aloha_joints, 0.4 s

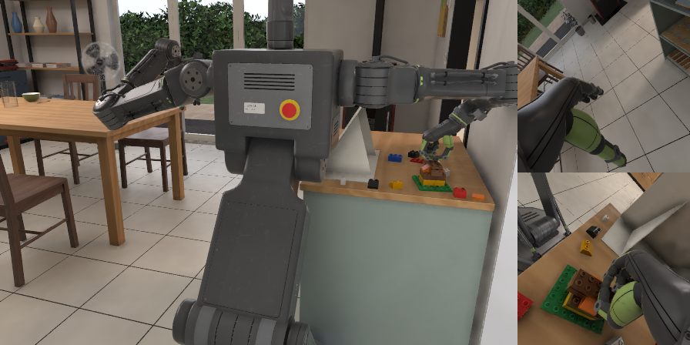R joints 91 75 -106 83 130 -79 -100, 395 -399 883, -1 0 -100, -15 99 0, 0, tips 19 40 103, 21 52 103, 6 43 72, -10 40 63, -21 40 57. L joints -3 69 34 118 72 -90 16, 388 444 1028, 0 0 -100, -100 0 0, 96, tips 15 12 123, 21 -106 124, 4 -106 125, -13 -107 122, -28 -104 102. Torso joints 399. Base. Camera -982 -286 1265, 90 31 -31, 32 -95 0
[-0.057, 1.207, 0.590, 2.065, 1.261, -1.577, 0.272, 1.00, 0.015, 0.012, 0.123, 0.021, -0.106, 0.124, 0.004, -0.106, 0.125, -0.013, -0.107, 0.122, -0.028, -0.104, 0.102, 1.582, 1.303, -1.845, 1.447, 2.272, -1.374, -1.737, 0.00, 0.019, 0.040, 0.103, 0.021, 0.052, 0.103, 0.006, 0.043, 0.072, -0.010, 0.040, 0.063, -0.021, 0.040, 0.057, 0.399, 0.000, 0.000, 0.000]

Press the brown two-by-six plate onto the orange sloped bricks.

[-0.056, 1.207, 0.589, 2.064, 1.261, -1.576, 0.273, 1.00, 0.015, 0.012, 0.123, 0.021, -0.106, 0.124, 0.004, -0.106, 0.125, -0.013, -0.107, 0.122, -0.028, -0.104, 0.102, 1.574, 1.301, -1.846, 1.445, 2.273, -1.368, -1.741, 0.04, 0.017, 0.034, 0.106, 0.018, 0.061, 0.107, 0.006, 0.043, 0.074, -0.010, 0.040, 0.066, -0.021, 0.040, 0.059, 0.399, 0.000, 0.000, 0.000]
